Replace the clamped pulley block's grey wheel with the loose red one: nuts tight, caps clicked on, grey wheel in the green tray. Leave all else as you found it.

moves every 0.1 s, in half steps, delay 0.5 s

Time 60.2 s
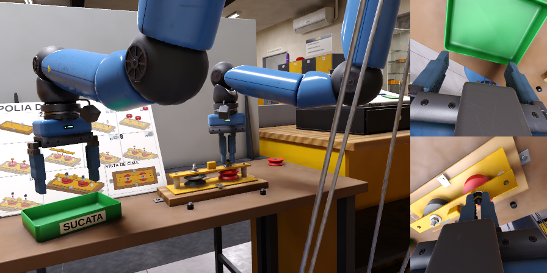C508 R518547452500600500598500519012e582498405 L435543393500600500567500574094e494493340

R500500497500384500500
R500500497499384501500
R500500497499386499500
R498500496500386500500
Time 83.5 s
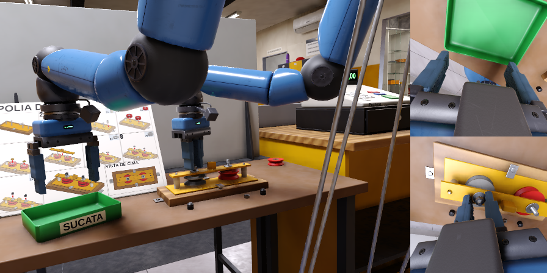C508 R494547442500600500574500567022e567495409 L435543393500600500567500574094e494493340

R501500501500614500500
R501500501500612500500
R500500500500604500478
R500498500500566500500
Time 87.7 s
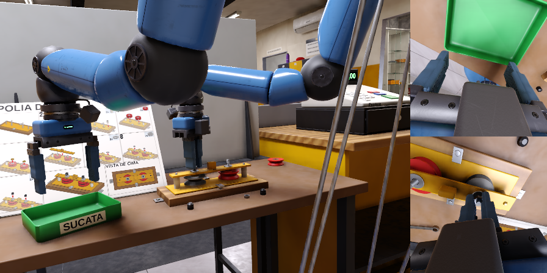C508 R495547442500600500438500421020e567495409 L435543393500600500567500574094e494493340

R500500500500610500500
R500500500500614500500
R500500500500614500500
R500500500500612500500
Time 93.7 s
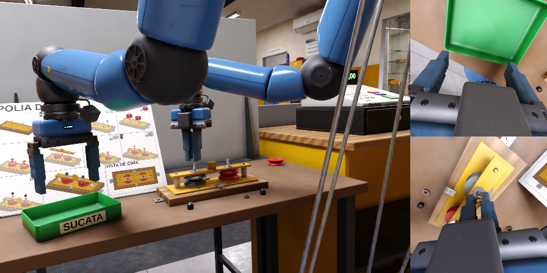C508 R495541441500600500408500539012e567495409 L435543393500600500567500574094e494493340

R515570465499580501500
R508558483499562501500
R503538494500534500500
R501520499500510500500
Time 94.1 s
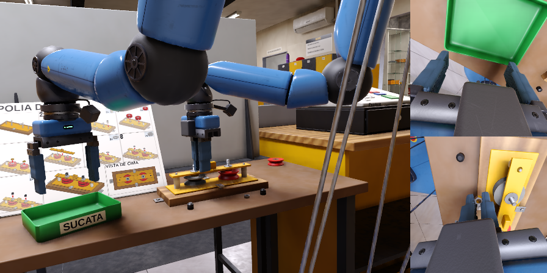C508 R501548427500600500445500583012e576498403 L435543393500600500567500574094e494493340

R503508500
R501504501500500500513
hold
hold
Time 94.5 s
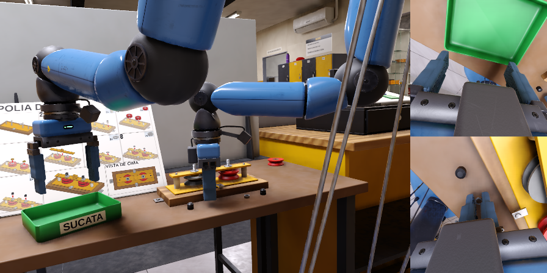C508 R504562420500600500496500600012e582499400 L435543393500600500567500574094e494493340

hold
hold
hold
hold
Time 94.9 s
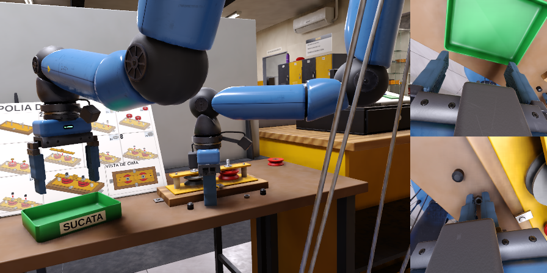C508 R504565420500600500497500600012e582499400 L435543393500600500567500574094e494493340

hold
R500486500
R500472500
R501460499
R500454500500504500514
R501450511500524500500
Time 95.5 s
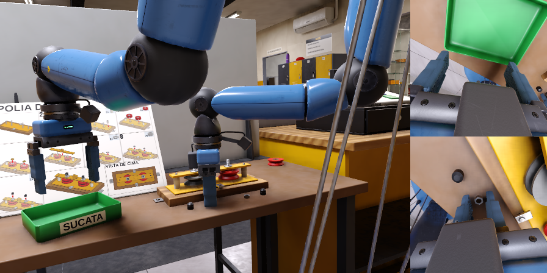C508 R504564420500600500497500600025e581499400 L435543393500600500567500574094e494493340

R501448528500548500500
R503448551500572500500
R504450571500588500500
R503456581500594500500
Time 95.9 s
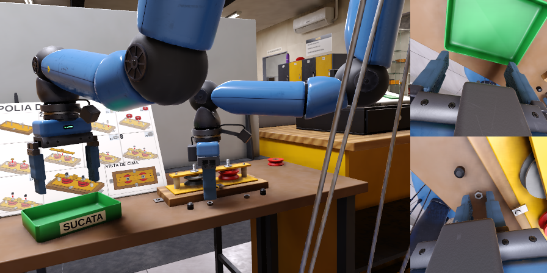C508 R504559420500600500497500600025e582499400 L435543393500600500567500574094e494493340

R504468579500592500500
R504482568500580500500
R504494552500560500500
R503510527501532499500
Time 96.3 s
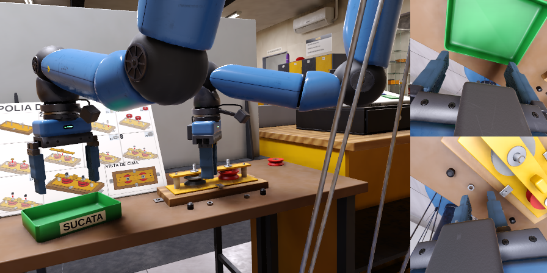C508 R505548426499600500532500595036e580499401 L435543393500600500567500574094e494493340

R502524507501510499500
R500532500
R500534500
R500524500
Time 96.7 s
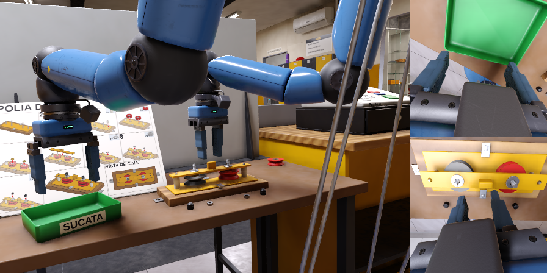C508 R505540443499600500584500554039e575497406 L435543393500600500567500574094e494493340

R500512500500500500461
R501506499
hold
hold
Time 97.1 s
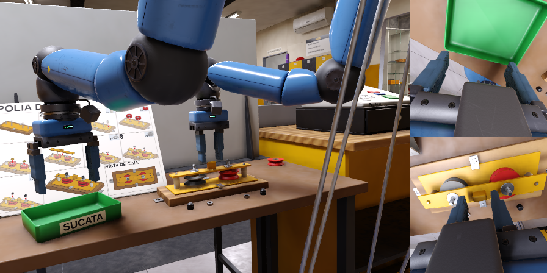C508 R506545447500600500591500541039e575497407 L435543393500600500567500574094e494493340

hold
hold
hold
hold
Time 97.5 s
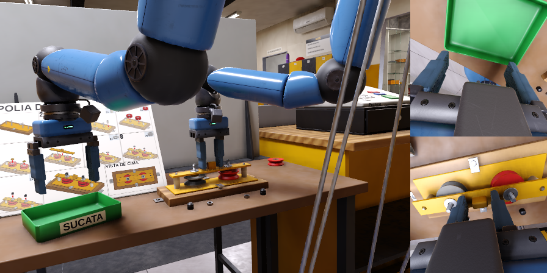C508 R506549447500600500591500541039e575497407 L435543393500600500567500574094e494493340

R500488500
R500476500
R500460500
R500450503
R501460520
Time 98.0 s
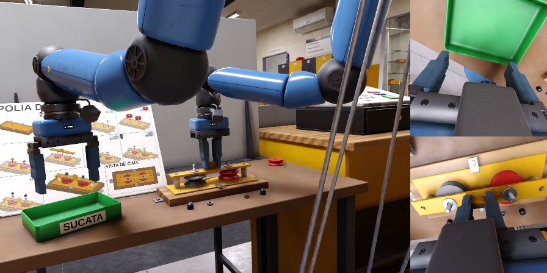C508 R506549447500600500591500541024e575497407 L435543393500600500567500574094e494493340

R505482539
R507508558
R509530570
R511542572
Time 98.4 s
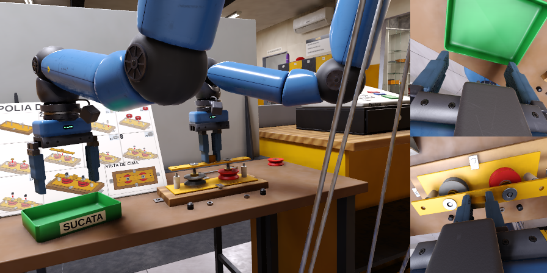C508 R506543447500600500591500541024e575497407 L435543393500600500567500574094e494493340

R511548566
R510552558
R508556548
R503550532
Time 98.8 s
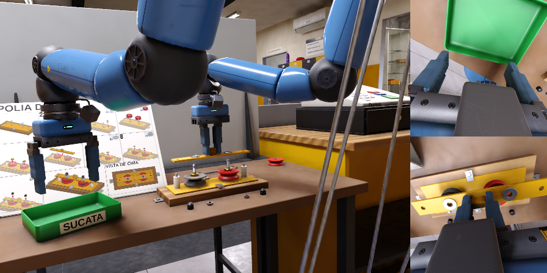C508 R507542457500600500591500541024e572496411 L435543393500600500567500574094e494493340

R502540518
R502528507
R501518499
R500508497
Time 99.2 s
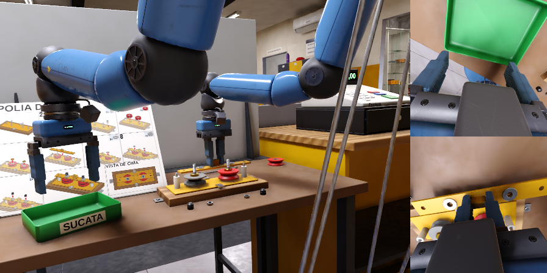C508 R509553471500600500591500541024e570494417 L435543393500600500567500574094e494493340

R501504499500500500515
R500500500
hold
hold
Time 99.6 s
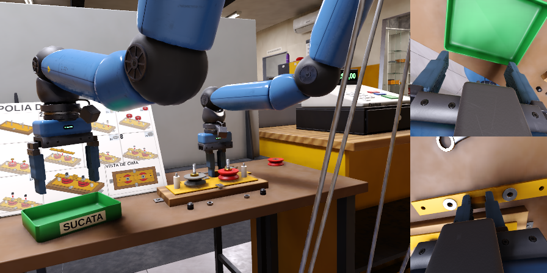C508 R510562475500600500591500541024e568493420 L435543393500600500567500574094e494493340

hold
hold
hold
hold
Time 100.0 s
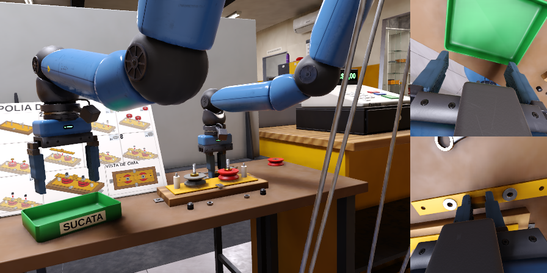C508 R510563475500600500591500541024e568493420 L435543393500600500567500574094e494493340

R500490500
R500480500
R500472500
R500468497500500500495
R495462485
R487458470
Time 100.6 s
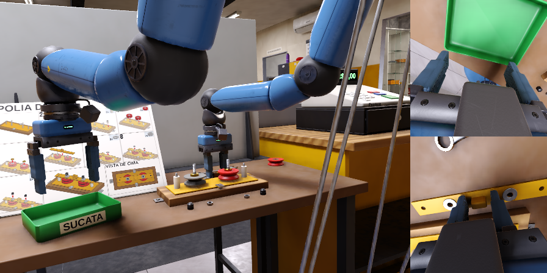C508 R510563475500600500591500541039e568493420 L435543393500600500567500574094e494493340

R478456450
R470458435
R466462427
R465466425
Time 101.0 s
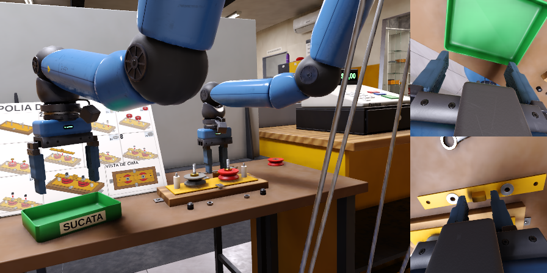C508 R510557474500600500591500541039e568493420 L435543393500600500567500574094e494493340

R465472425
R467476430
R473484441
R479492457
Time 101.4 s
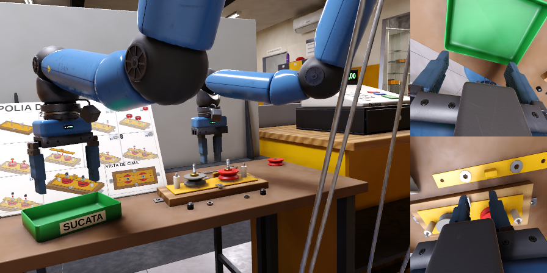C508 R505548464500600501591500541034e569494415 L435543393500600500567500574094e494493340

R489514477
R497534492
R501546499
R501546501
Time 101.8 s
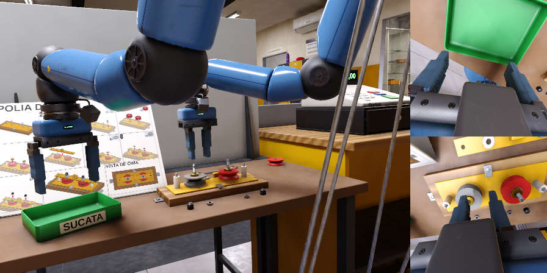C508 R497541448500600501591499541034e567495410 L435543393500600500567500574094e494493340

R501534501
R500518500
R500506500
hold
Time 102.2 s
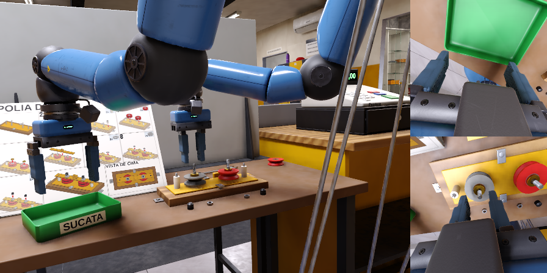C508 R494544442500600501591499541034e567495409 L435543393500600500567500574094e494493340

R501500499500500500466
hold
hold
hold
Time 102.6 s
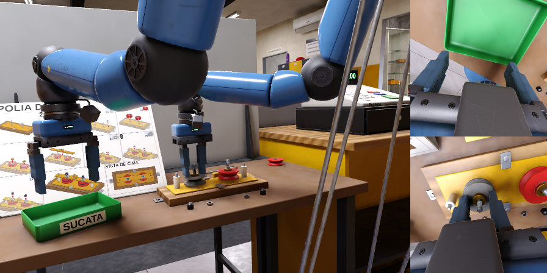C508 R494552442500600500591500541034e567495409 L435543393500600500567500574094e494493340

hold
hold
hold
hold
R500488500
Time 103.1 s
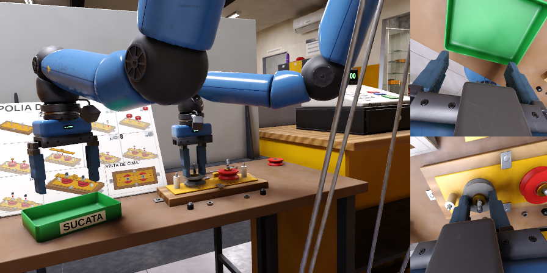C508 R494552442500600500591500541026e567495409 L435543393500600500567500574094e494493340

R500474500
R500456500
R501446499
R514458488
R530482476
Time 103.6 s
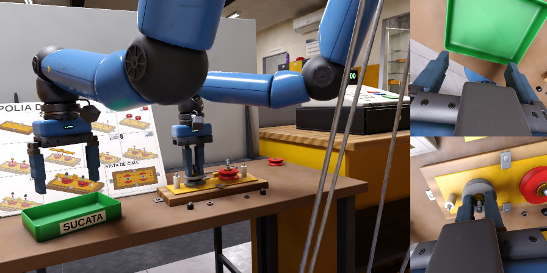C508 R495552442500600500591500541021e567495409 L435543393500600500567500574094e494493340

R546510464500500500500
R556532459
R557546457
R553552459
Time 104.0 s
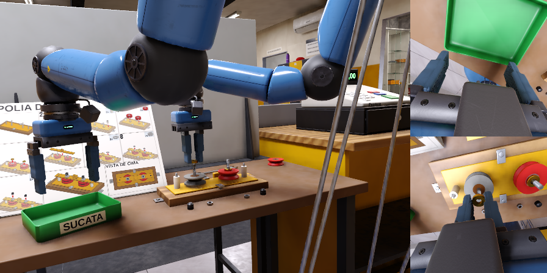C508 R495542441500600501591500541021e567495409 L435543393500600500567500574094e494493340

R545556465
R537558471
R524552479
R512544489
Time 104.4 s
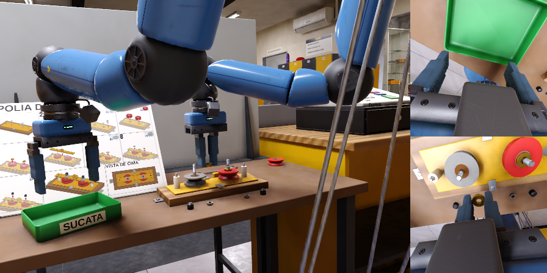C508 R505546433500600501591500541021e577498404 L435543393500600500567500574094e494493340

R506530497
R501518499
R500510500
R500504500500500500513
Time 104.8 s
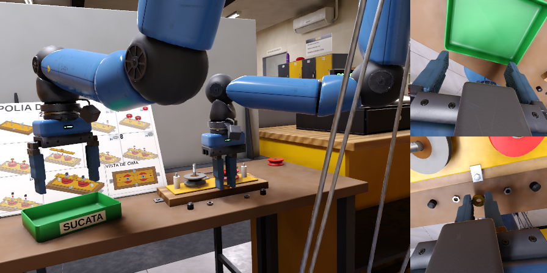C508 R515558426500600501591500541021e589499398 L435543393500600500567500574094e494493340

R500500500
hold
R500500500
hold
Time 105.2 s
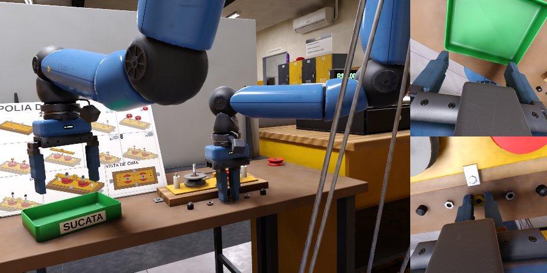C508 R516564425500600500591500541021e591499398 L435543393500600500567500574094e494493340

hold
R500486500 L515496511500496500476
R500470500500500500536 L530494524500492500500
R504452504500504500500 L547492537500490500500
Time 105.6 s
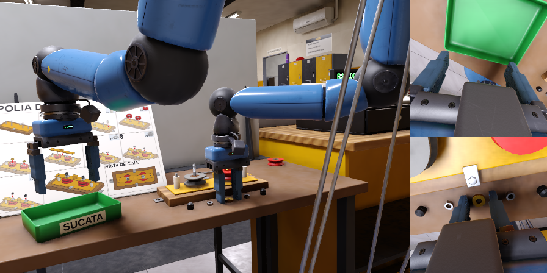C508 R516565425500600500591500541034e591499398 L435543393500600500567500574094e494493340

R509436514500510500500 L562492551500488500500
R520428537500516500500 L575492560500488500500
R532430561500518500500 L581494565500486500500
R540446579500520500500 L583496569501486499500
R546466590499520499500 L584498571501488499500
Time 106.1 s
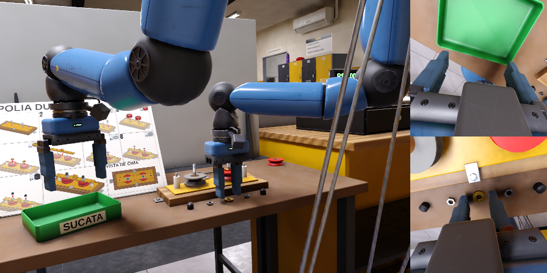C508 R516560425500600500591500540034e591499398 L439542397500600500564500577093e496493341

R550484596500520497500 L586502569500488500500
R552494598501520499500 L584502568500486500500
R552502598501520499500 L583502569501486499500
R552508598501520499500 L583504566501486499500
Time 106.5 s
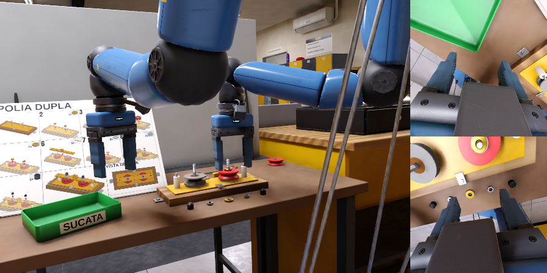C508 R521545435499600500596501529070e591499398 L456541410500600500556501583070e501493345

R552512598501520499500 L576504563501486499500
R552516598501520499500 L567502555501488499500
R550518596503520500500 L552502541501490499500
R550520596503520500500 L536502529500492500500
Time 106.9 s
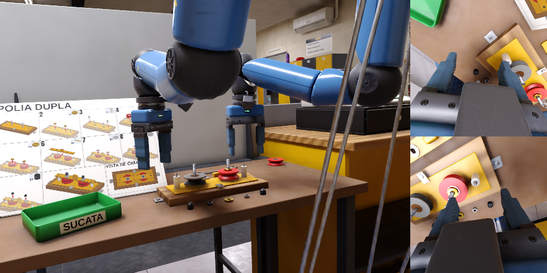C508 R532542456500600500599500514070e589499401 L475541426499600499547501588070e505491352

R550522596501520499500 L518500513500496500500
R550522596500520500500 L504500504
R550522596500520500500
R549522595501520499500
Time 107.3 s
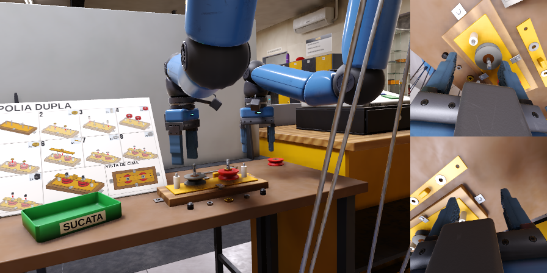C508 R543545478500600500600500498070e585498409 L491542439500600500538500592070e509488360

R546522587503520500500
R541518577503520500500
R533512559501516499500 L501498499
R522506541501512499500
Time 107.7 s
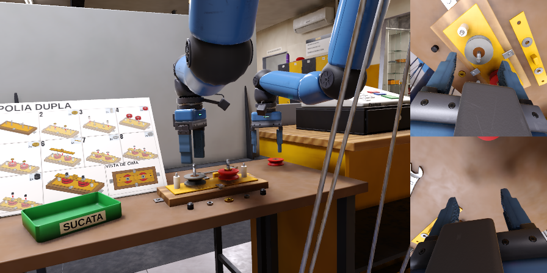C508 R554550499500600499599500483070e583495422 L495542442500600500536500593070e511486364

R511504521
hold
hold
R500498500500502500500
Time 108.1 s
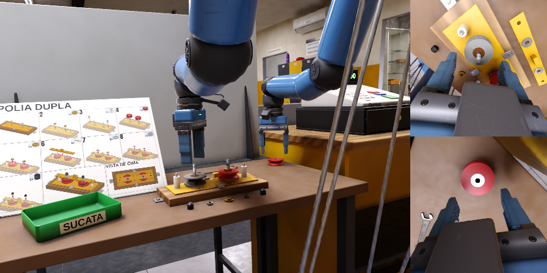C508 R564554517500600500595500469070e583489438 L494542442500600500536500593070e511486364

hold
hold
L500512500
L500526500
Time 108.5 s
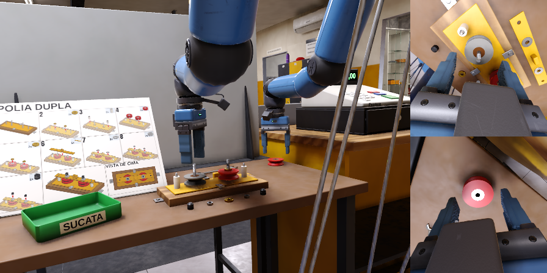C508 R566555521500600500594500465070e583486443 L495542442500600500536500593070e511486363

L501540499
L503548500
L503546500
L500538500
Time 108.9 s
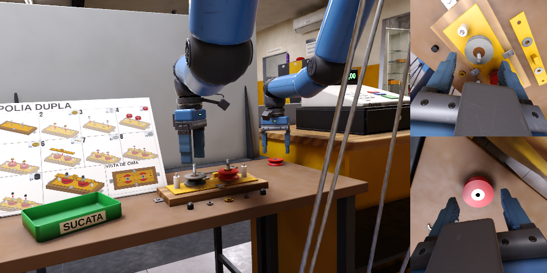C508 R566555521500600500593500464070e583486443 L495543442500600500536500593070e511486363

L500524500
L500512500
hold
L500500500
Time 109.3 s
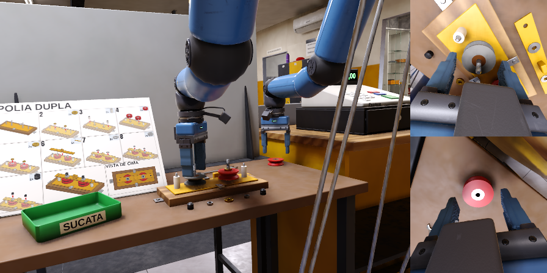C508 R566555521500600500593500464070e583486443 L495552441500600499536501593070e511486364

L500500500500500500460
L500500500500500500460
L500498500500500500460
L500498500500500500460
